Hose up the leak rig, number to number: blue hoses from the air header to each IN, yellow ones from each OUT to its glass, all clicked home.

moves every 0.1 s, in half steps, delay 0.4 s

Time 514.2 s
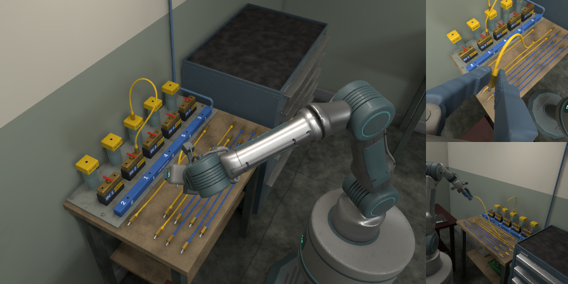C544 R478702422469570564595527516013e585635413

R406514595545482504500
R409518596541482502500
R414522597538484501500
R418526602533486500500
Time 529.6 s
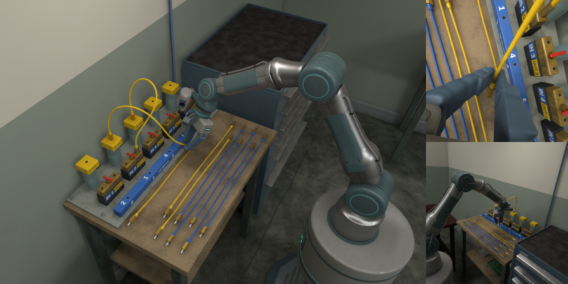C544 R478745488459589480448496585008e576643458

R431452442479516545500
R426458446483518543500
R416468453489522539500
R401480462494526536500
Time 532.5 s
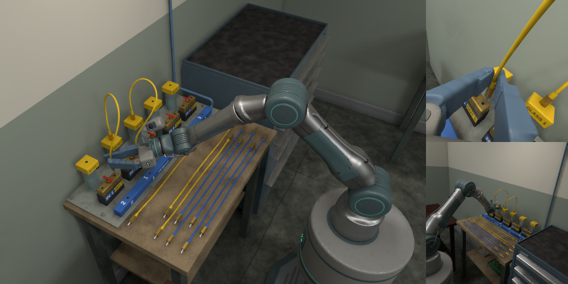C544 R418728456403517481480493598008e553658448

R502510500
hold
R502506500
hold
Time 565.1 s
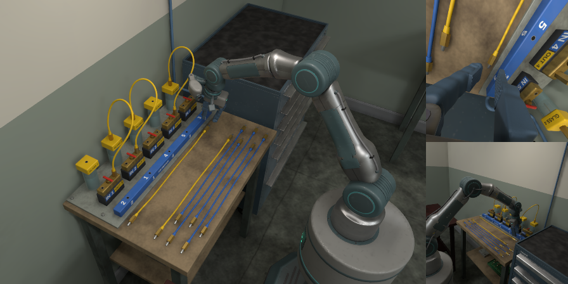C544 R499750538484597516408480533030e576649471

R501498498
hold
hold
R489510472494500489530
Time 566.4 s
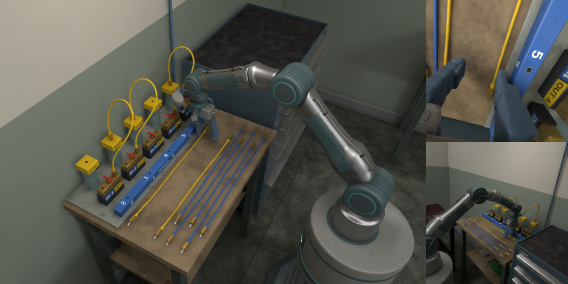C544 R494763524506600498412506548060e562661474

hold
R505490496500500500470
R506474500501500504500
R510456526514500528500
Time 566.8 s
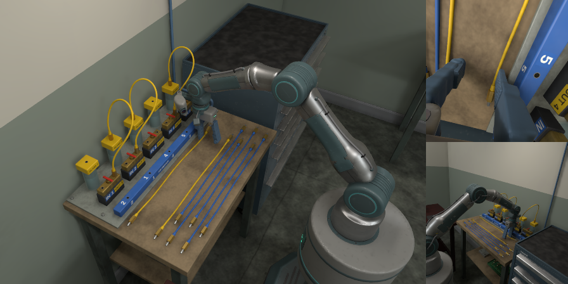C544 R496764523505600499412505548060e563660473

R518446555526500548500
R532448565521500539500
R532460562
R517482541
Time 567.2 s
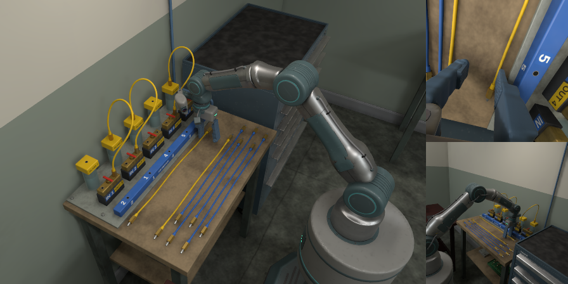C544 R496761523502600500412502547044e564659473

R507492514
hold
R502494496502500501500
hold
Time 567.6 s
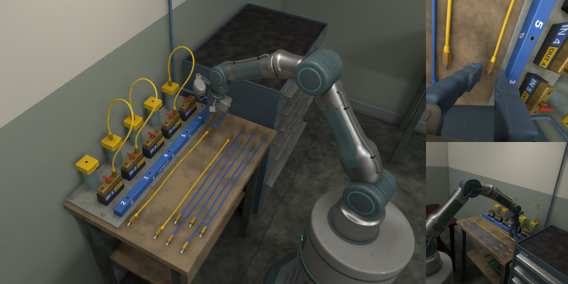C544 R501753536481598511414478546030e577648471

R501498498
hold
hold
R494516487500504500490
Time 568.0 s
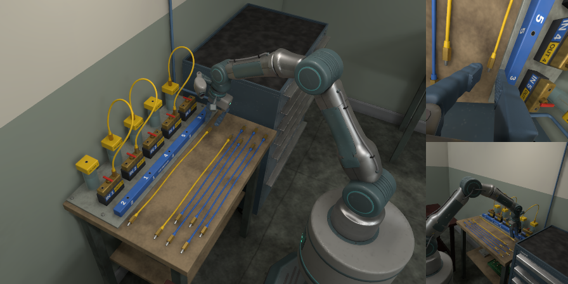C544 R502752537481597511414478546030e578648472

R489536478500506500500
R489550478500506500500
R493550485500506500500
R497542490
R499530496
R503514499
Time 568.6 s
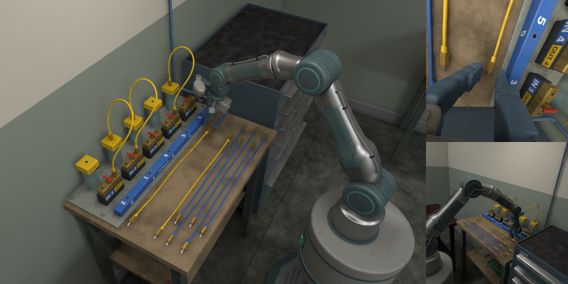C544 R500756535481598511415478548029e576649472

hold
hold
R503502499500500500490
R503502499500500500490
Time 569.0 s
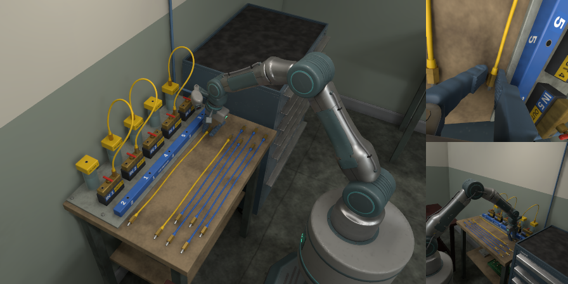C544 R499765533481598512416478550020e573652473

R503502499500500500490
R503502499501500498493
R503502499501500498493
R503502499500500500494
R503502499500500500494
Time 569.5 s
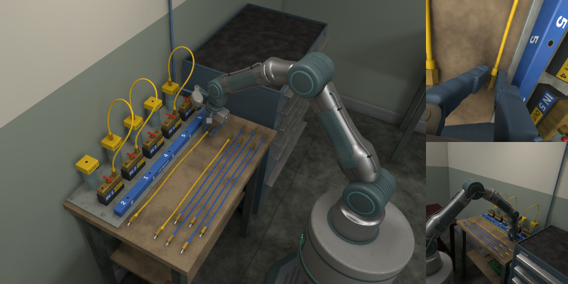C544 R499765533481597512417478550014e573652473

hold
R503496499
R503482499
R501466496
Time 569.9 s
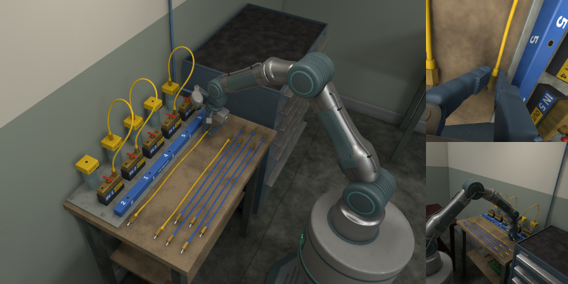C544 R499765533481597512417478550013e573652473

R498452493
R498458493
hold
hold
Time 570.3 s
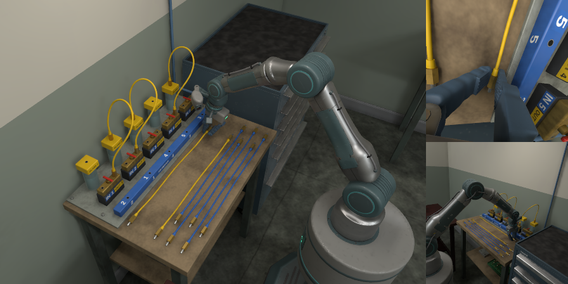C544 R499765533481598512416478550013e573651473

R501498498
hold
hold
hold
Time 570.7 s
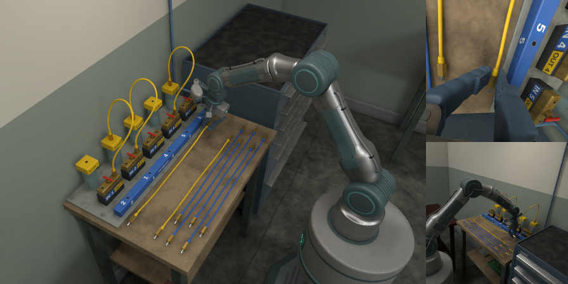C544 R499758532481598512416478550013e575649471

R501498496
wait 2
R501496498
hold
R501490498502498501500
R503454497511486498500
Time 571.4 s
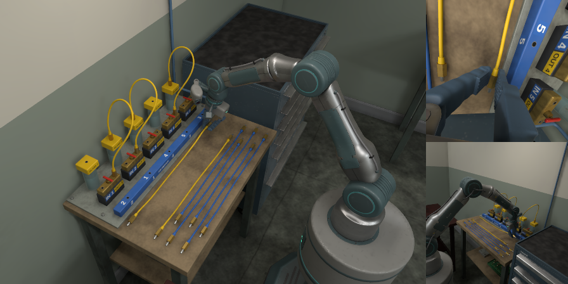C544 R499758532481598512416478550013e575649471

R505416493522470493500
R507394492532454488500
R506396494540444481500
R505402497543438478500
R505406497543438475500
R507410498542442473500
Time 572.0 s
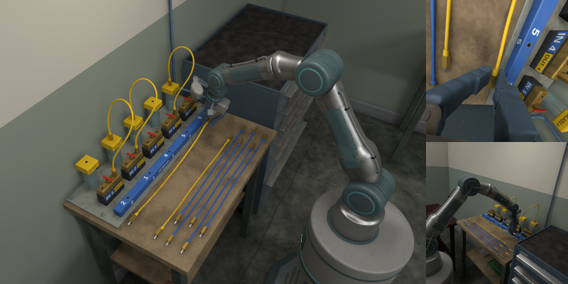C544 R499749532482597517411476540013e578645467

R507414498543444470500
R505418497543444466500
R503418497544446464500
R503418497544448464500
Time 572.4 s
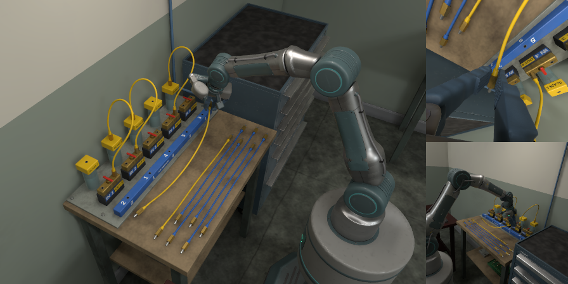C544 R500729531484591537401486492013e585638456

R505420498543448462500
R505420498543450459500
R503420497545454458500
R499420497547456457500
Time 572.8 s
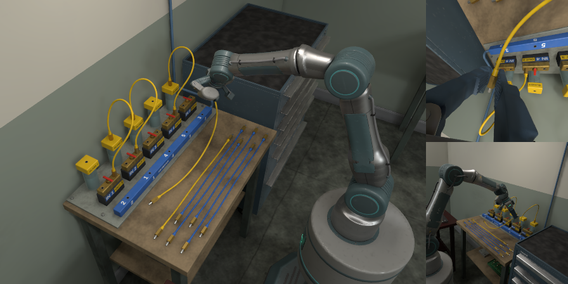C544 R501712531484580558413517453013e591633448

R495422498548458456500
R481428498548460454500
R465436499548462452500
R448456501547464450500
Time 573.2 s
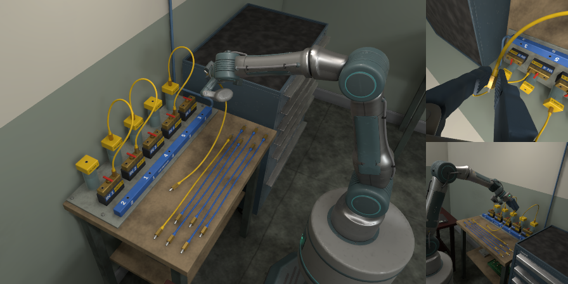C544 R502696531481564574445556438013e597630442

R438478502547466448500
R432500504546468445500
R432512503544468445500
R433518505544470442500
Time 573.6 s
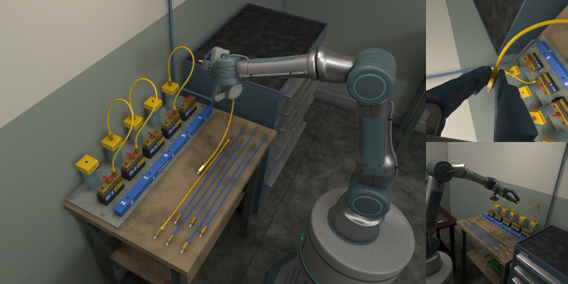C544 R497681531475545586487586452013e599629440

R434520505545472443500
R430524504547474445500
R429530505548474445500
R429536507548474443500
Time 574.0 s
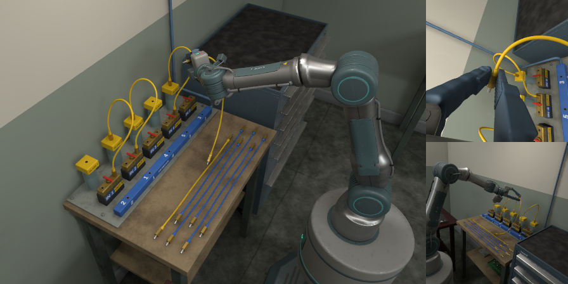C544 R483680532468527591532593484013e589633442

R430544512548476443500
R434556516549476444500
R438570521547478445500
R448586530542482449500
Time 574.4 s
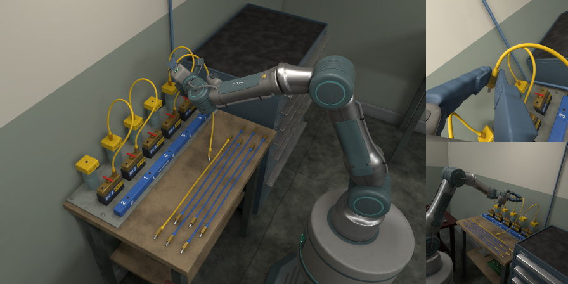C544 R468686533459512590567571521013e577639445

R459598534536486457500
R471588534523492475500
R484566526509496491500
R493534513
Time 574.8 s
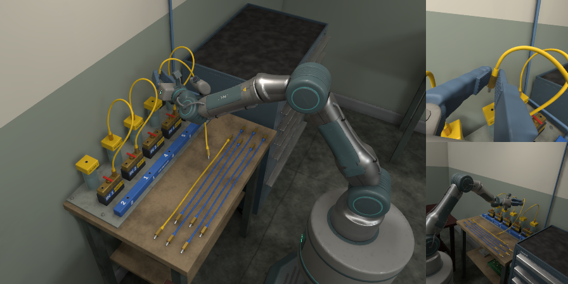C544 R454697536447502585582526551013e565648451

R500514507
hold
R502500501
hold
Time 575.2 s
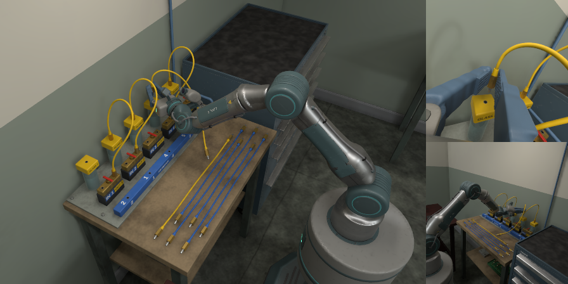C544 R446716543441499581581499559013e555660459

hold
hold
hold
hold
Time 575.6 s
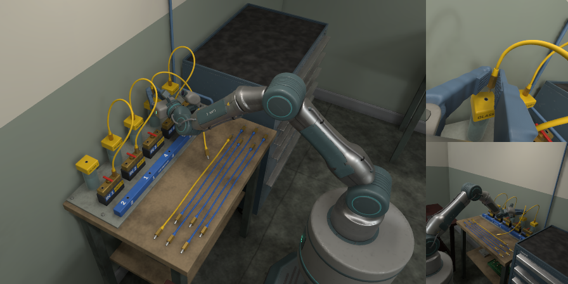C544 R446718544441500581581500559013e554661460

R503496500
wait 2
R502510501501500498500
R500524500502500497500
R498528499
R501520498
R503516500
R503516500498500499500
